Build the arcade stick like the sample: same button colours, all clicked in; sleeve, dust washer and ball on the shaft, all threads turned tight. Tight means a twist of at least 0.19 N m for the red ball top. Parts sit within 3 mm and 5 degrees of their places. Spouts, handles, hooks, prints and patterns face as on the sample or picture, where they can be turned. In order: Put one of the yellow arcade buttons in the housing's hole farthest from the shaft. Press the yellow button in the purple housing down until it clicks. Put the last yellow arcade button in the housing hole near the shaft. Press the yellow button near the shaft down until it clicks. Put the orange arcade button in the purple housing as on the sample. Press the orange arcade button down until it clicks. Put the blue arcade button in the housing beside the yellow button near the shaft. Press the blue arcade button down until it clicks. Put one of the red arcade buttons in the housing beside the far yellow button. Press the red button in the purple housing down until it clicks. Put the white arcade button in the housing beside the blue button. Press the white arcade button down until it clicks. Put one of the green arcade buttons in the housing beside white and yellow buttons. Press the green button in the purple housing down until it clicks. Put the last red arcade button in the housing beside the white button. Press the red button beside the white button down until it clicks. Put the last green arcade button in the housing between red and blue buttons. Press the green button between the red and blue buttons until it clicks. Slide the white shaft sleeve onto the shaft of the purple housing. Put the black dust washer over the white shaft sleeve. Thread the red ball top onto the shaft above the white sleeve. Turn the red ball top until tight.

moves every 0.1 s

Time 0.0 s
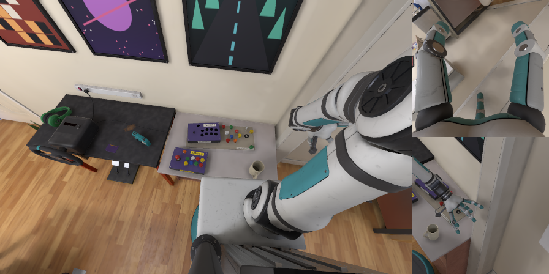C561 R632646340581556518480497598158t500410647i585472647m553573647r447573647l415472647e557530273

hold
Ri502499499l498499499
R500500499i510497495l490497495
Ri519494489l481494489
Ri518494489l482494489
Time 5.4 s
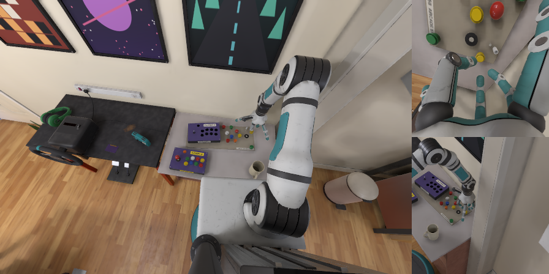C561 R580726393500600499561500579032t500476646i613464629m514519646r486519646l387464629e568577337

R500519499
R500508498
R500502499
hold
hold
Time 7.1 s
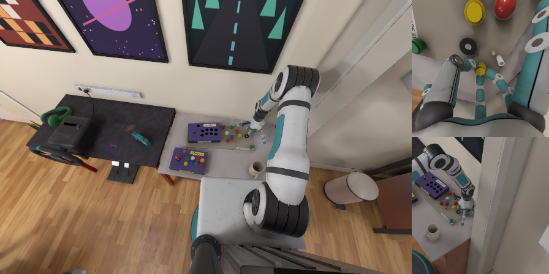C561 R580737393500600500561500579020t500482645i610464632m511515646r489514645l390464632e569587342

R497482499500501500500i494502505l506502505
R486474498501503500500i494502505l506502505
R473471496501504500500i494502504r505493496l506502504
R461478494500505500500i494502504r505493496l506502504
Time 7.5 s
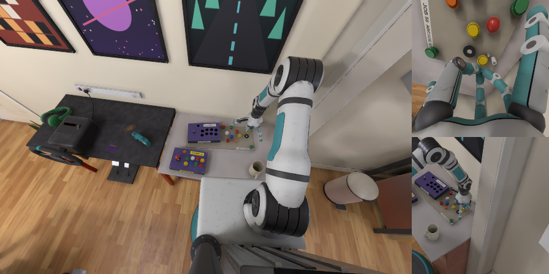C561 R572727392501600501565499576002t500493639i602467638m507508642r493507641l398467638e565579339

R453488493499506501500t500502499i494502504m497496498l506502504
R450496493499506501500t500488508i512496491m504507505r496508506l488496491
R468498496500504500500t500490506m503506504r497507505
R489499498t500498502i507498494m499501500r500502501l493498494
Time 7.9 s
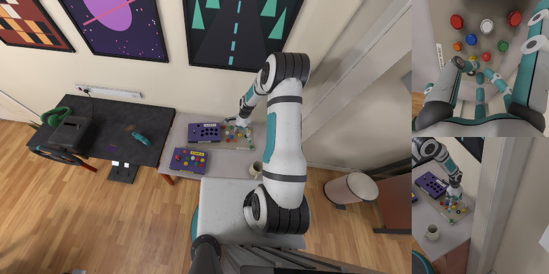C561 R556725390501600500570499571014t500485645i610464632m509512645r491512645l390464632e554574338

Rt500497502i504499496m501503502r498503502l496499496
R501499499500500500500t500496502m502503502r498503502
R502497499t500492502m505507502r495507502l497499497
R504494500t500492501m505507501r495506501
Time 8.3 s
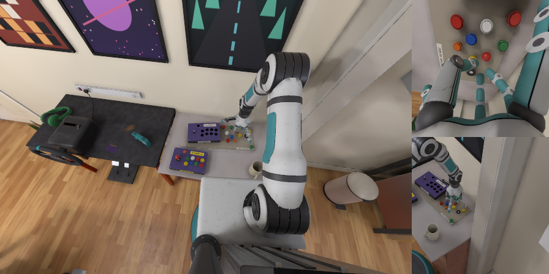C561 R556724390501600500570499571023t500480647i612464629m511515646r489515647l388464629e554574338

R515494501500505500500
R529497503500511501500t500497500m502503500r498503500
R539502506501515501500
R542506506500518500500
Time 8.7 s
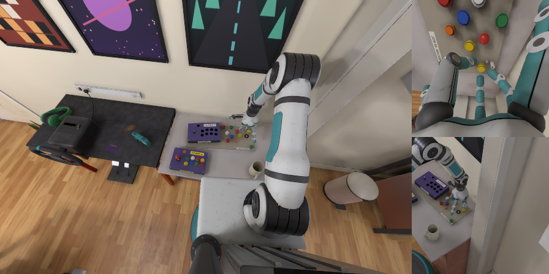C561 R568724392500600500581500558032t500476647i612464629m514519647r486519647l387464629e560575337

R532511504500516500500
R518515502500511500500
R507513500501506500500
hold
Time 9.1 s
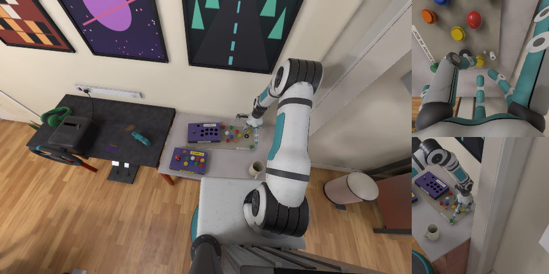C561 R575730393500600500589500546032t500476647i612464629m514519646r486519647l387464629e566580339

hold
R500499499500500500500
hold
hold
R500504499
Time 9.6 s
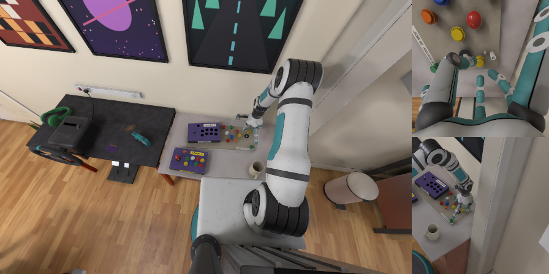C561 R575730393500600500589500546032t500476647i612464629m514519646r486519647l387464629e566581339

R500510500
R500515500
R500517500t500501500r501499500
R500513499t500504500m498497500r503497500
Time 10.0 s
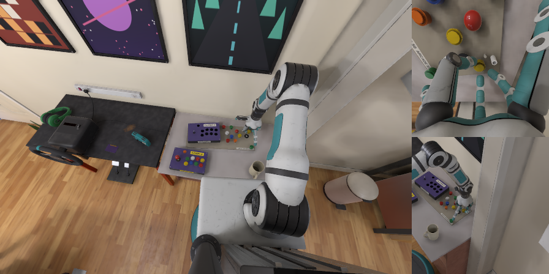C561 R575736393500600500589500546032t500476647i612464629m514519646r486519647l387464629e566586341

R500506499t500505500m497496500r503496500
R501501500t500505500r503496500
R501500499t500504500m497496500r502496500
Rt500504498i499500501m498497498r502496498l501500501
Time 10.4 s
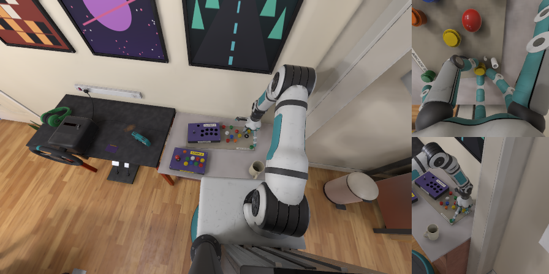C561 R575738393500600500589500546023t500481647i612464629m511516647r489516647l387464629e566587342

Rt500509495i496501504m496494496r505493495l503501503
R500499499t500512493i494502505m495493495r506491494l505502505
R499492499t500511494i494502505l506502505
R498482499t500509495i494502505m496495497r505493496l506502505
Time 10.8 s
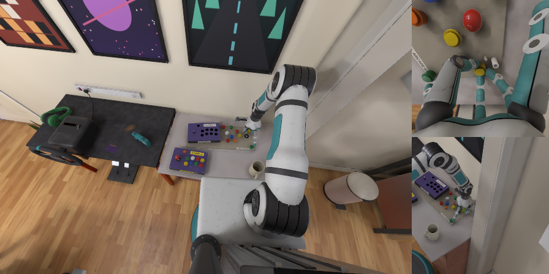C561 R575737393500600500589500546020t500482646i607465634m511515646r489515646l392465633e566586342

R488474499i494502505l506502505
R473471499i494502504l506502504
R458477499i494502504r504492495l506502504
R449487499i493502504l507502504
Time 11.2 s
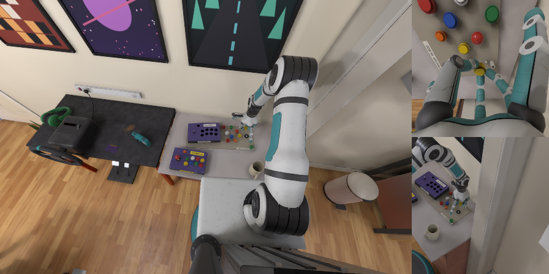C561 R565726393500600500589500546021t500482646i600468639m511515646r489516646l399468638e559577339

R445495499i493502504l507502504
R445498498i493502504l507502504
R445499498i493502504l506502503
R445499498l505502503
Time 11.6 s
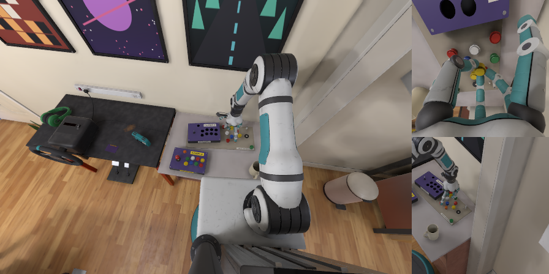C561 R541725392500600500589500546021t500482646i593470644m510515646r489515646l407470643e545576338

R447500499
R452500499
R465502499
R481503498
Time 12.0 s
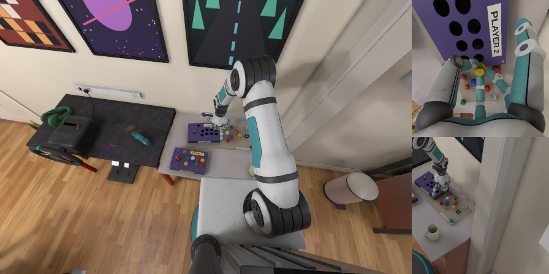C561 R521726392500600500589500546021t500482646i590471645m510515646r489515646l410471645e534577337

R493503498l501500501
hold
R501499500
Rl501500500
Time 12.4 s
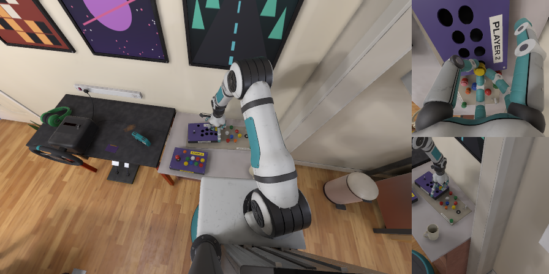C561 R519727392500600500589500546021t500482646i590471645m510515646r489515646l410471645e532578338

hold
hold
R500501500
R500504500t500507496m497496498r504494497
R500505500t500502499m499499499r501498499
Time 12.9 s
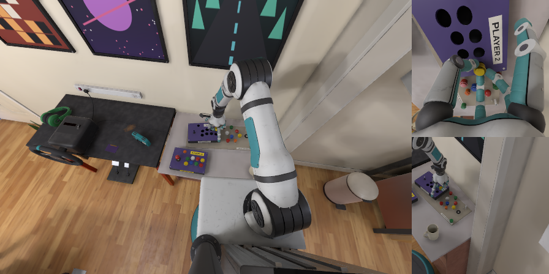C561 R519728392500600500589500546021t500482646i590471645m510515646r489516646l411471645e532579338

R500505499t500499500m500501500r500501500
R501503499
R501501499t500499500m501501500r500501500
Rr499501500
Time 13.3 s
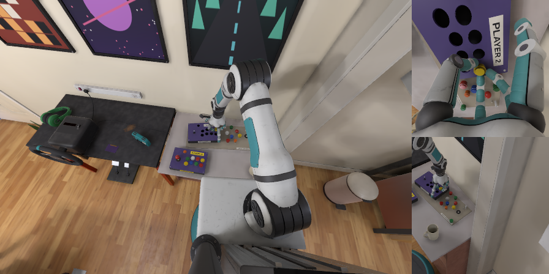C561 R519729392500600500589500546024t500480646i590471645m511516646r488517646l411471645e532581339

Rt500497500m502502500r498502500
hold
Ri505498497l495498497
Rt500502500i523493484m500499501r501499500l476492484
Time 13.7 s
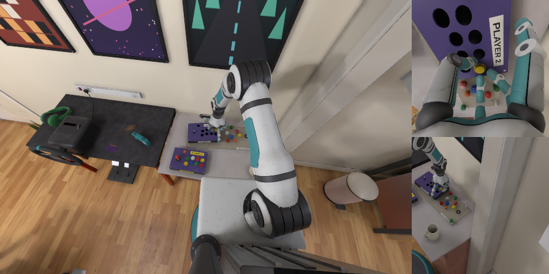C561 R519729392500600500589500546029t500477646i590471645m513518646r487519646l410471645e532581339

R501496499t500506500m498496500r503496500
R501494499t500509500m495493500r505493500
R501493499t500506500m497496500r505493500
R501494499t500504498i501499499m497497498r502497498l499500499
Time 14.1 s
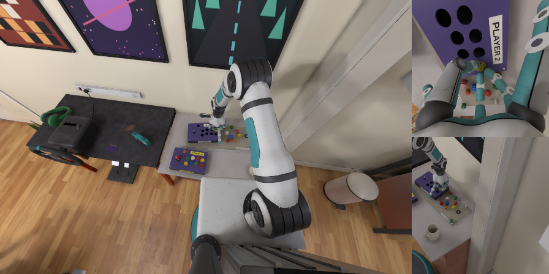C561 R519727392500600500589500546015t500485646i612464630m509513647r491513647l388463630e532579338

R501495499t500501500i501499499m499499500r500499500l499500499
Rt500503500m498497500r502498500
R501500499
R500502500t500501500m500499500r500499500
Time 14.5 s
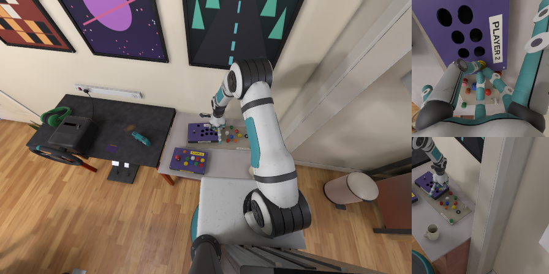C561 R519727392500600500589500546009t500488646i613463629m508510646r492511647l387463629e532579338

R500505500t500506497i498501502m497495497r503495497l503501502
R501509499t500500501i500501500m499499500r501499500l501500500
R501513498t500502499i499500501m498498499r502498499l501500500
R501517498t500506497i496501504m496496497r505495497l502501502
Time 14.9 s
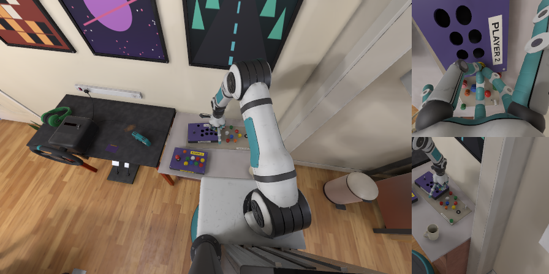C560 R518729393500600501589500546006t500490645i612464630m507508645r492510645l389464630e532580340

R501518498t500511493i494502505m493492494r507491494l503501503
Rt500512493i494502505m493491494r508490494l505502504
Ri494502505l506502505
Ri494502505l506502505
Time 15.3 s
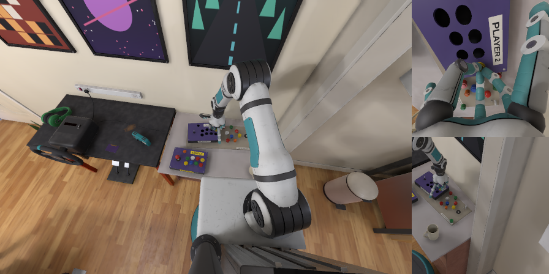C560 R518729394500600501589500546005t500490645i605466636m506508645r492510645l394466635e532581340

R501515498i494502505l506502504
R501506498i494502504l506502504
R501496498t500511493i497501502m494492494l505502503
R502492498t500505496i502499498m497497496r504495496l499500500
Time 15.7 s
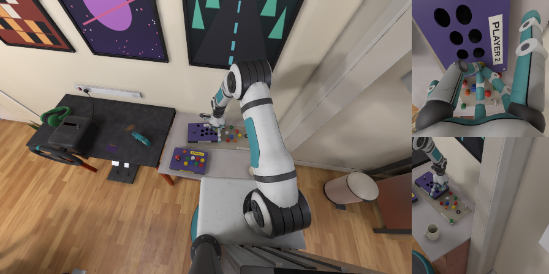C561 R519728392500600500589500546005t500490645i599468640m507507645r493509646l401468639e532580338

R505490498t500494499i509497493m503505499r498504499l492497494
R516490496500502500500t500486502i512496490m507512502r493510501l488496491
R527495494500503500500t500484505i510497492r493512503l489496491
R539499492500504500500t500490503i507498494l494498495
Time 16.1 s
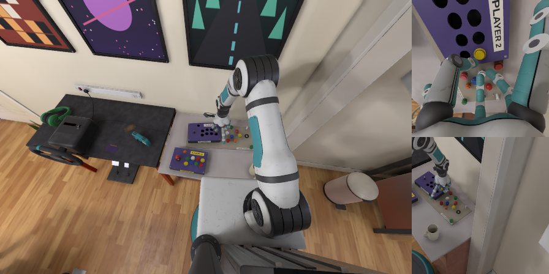C561 R527726391500600500590500543026t500478646i611464631m512517646r488517646l389464631e536577337

R547500491500506500500l497499497
R551500490500507500500
R550500490500506500500m501501500
R548501491500506500500
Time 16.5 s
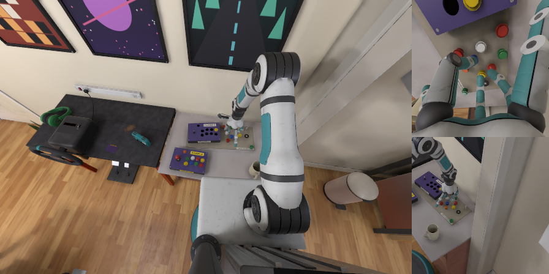C561 R548726387499600500594501535031t500476647i612464630m514519647r486519647l387464629e548574338

R543504491500505500500
R530507494500504499500
R516509496
R506506498
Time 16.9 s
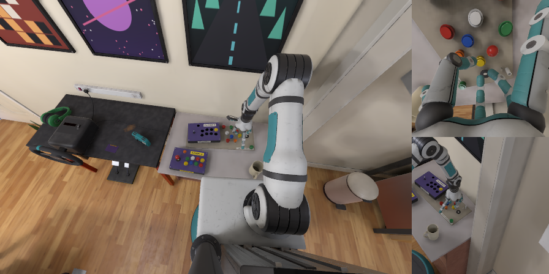C561 R559729385500600500595500530032t500476647i611464631m514519647r486519647l387463629e556576338

hold
hold
R500506500
R500514500
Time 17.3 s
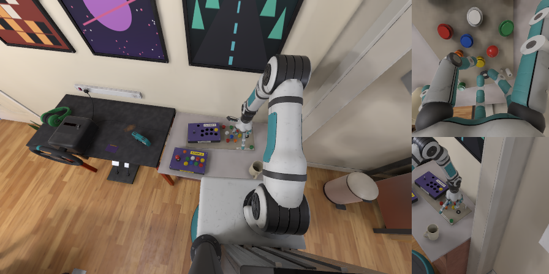C561 R559731385500600500595500530032t500476647i611464631m514519647r486519647l387463629e556577339

R501517499
R501516499t500502500m499499500r501498500
R500511499t500506500m497496500r503495500
R500505500
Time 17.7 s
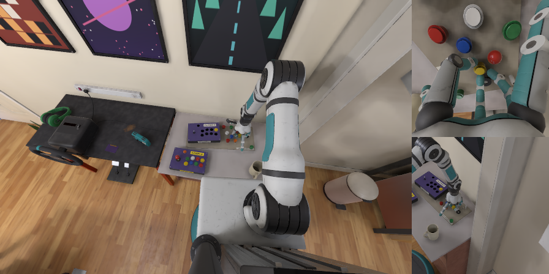C561 R559737385500600500595500530026t500480647i611464631m513518647r488517647l387463629e556582341

Rt500505500m497496500r503496500
Rt500503498m499498499r502498498l500500501
Rt500507496i499500501m497496497r504494496l502500502
Rt500510494i495501504m496494495r505493494l505502505
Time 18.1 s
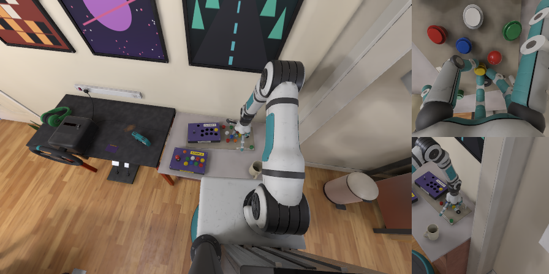C561 R559738385500600500595500530022t500482646i611464631m512516646r489515646l388463630e556583342

R501498499i493502506m495494496r505492496l506502505
R500490499i493502506r505493496l506502505
R497481499i494502505l506502505
R486474499i495502504l506502505
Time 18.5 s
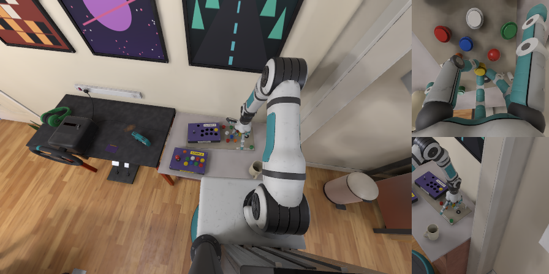C561 R558732385500600500595500530021t500482646i603466638m511516646r489515646l395466636e556580340

R473472498l506502504
R459479498i497501502l506502504
R451488497l506502504
R448495497l507502504
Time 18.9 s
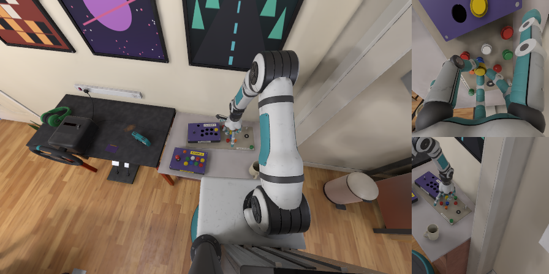C561 R540725384501600500595499530021t500482646i599468640m511516646r489515646l402468641e546573337

R448498497i499501501r505492495l507502504
R448500497
R448499497l505502502
R448499497i500500499r505493496l504501502
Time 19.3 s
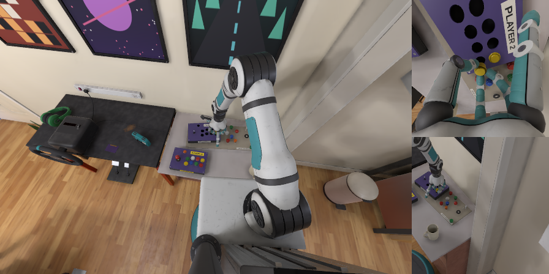C561 R517725383501600500595499530021t500482646i599468641m511516646r489515646l409471644e532573335

R448499497
R452500497
R459501497
R474502498
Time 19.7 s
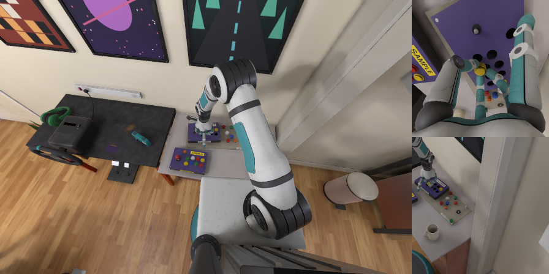C561 R498726382501600500595499530021t500482646i595469643m511516646r489515646l411471645e521576332

R487503499
R496502499
hold
hold
hold
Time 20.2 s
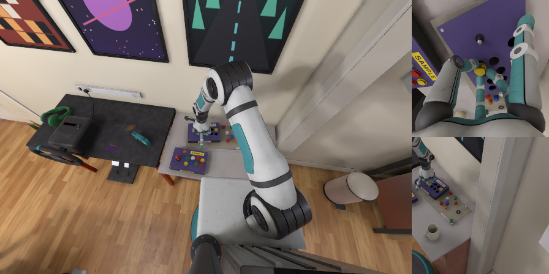C561 R496727382500600500595500530021t500482646i595470643m511516646r489515646l411471645e518578332

hold
R501502498
R501504498t500507496i504498497m497495497r503494497
R500505498t500502499i501499499m499498499r501498499
R500504499t500499500i501500500m500501500r500501500
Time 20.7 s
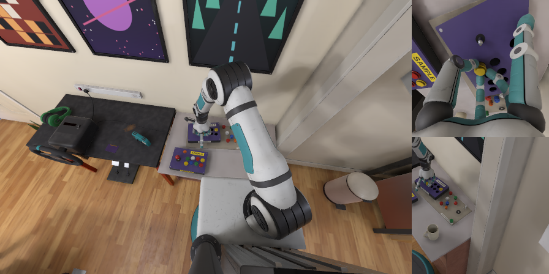C561 R496728381500600500595500530022t500482646i594469644m512515646r489515646l411471645e518579333

R501503499m500501500r500501500
Rt500499500i502500499m500501500r500501500
Rm501501500r499501500
Rt500496500i503499498m502503500r498502500l496499498
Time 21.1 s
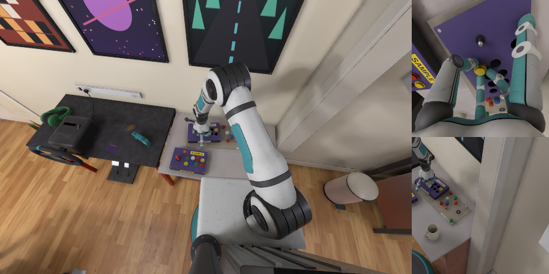C561 R496729381500600500595500530025t500480646i595469643m512517646r488517647l411471645e518579333

Ri503499498
Ri507497495l490497494
Rt500502500i517494486m500499500r501498500l479493485
R501497499t500506500m497496500r503495500
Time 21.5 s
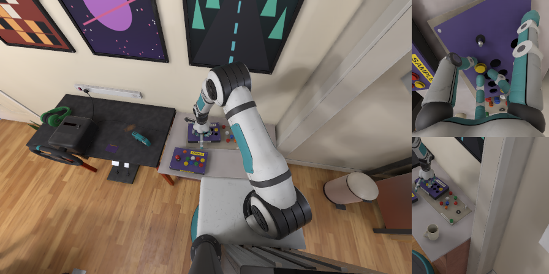C561 R496729381500600500595500530030t500477646i601467639m514519646r487518647l400468639e518579333

R501494499t500509500m495493500r505493500
R501493500t500510500m494491500r503496500
R501493500t500505500m497496500r503496500
Rt500504500m497496500r503496500
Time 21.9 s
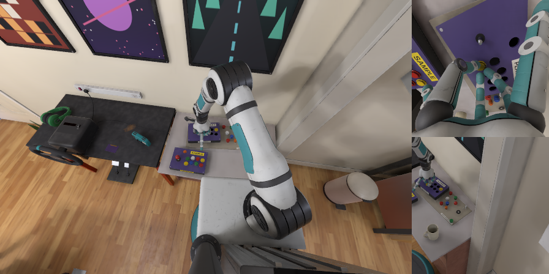C561 R496727381500600500595500530013t500487647i609464632m509512647r491513647l388463629e518578332

Rt500502499i503499497m499499499r502498499
Rt500507496i502499498m496495497r504495496l503501503
R500501500t500501500i503499497m499498500r501499500l499500500
R500505500t500503499m498498499r502497499l501500501
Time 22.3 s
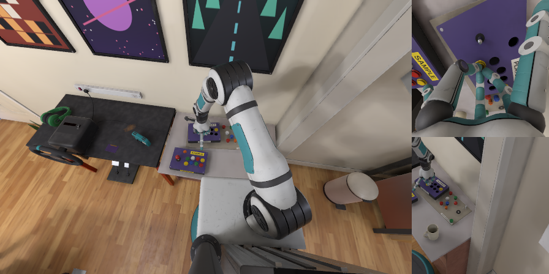C561 R496727382500600500595500530004t500492644i609464632m507509645r493509645l388464630e518578333

R501510499t500506496i500501500m496495496r505494496l503501502
R501513499t500497502i504499496m499500501r501500501l499500499
R501518499i504499496m500502501r500501501
R500517498t500499501i504498497m497499499r503498499l497499497
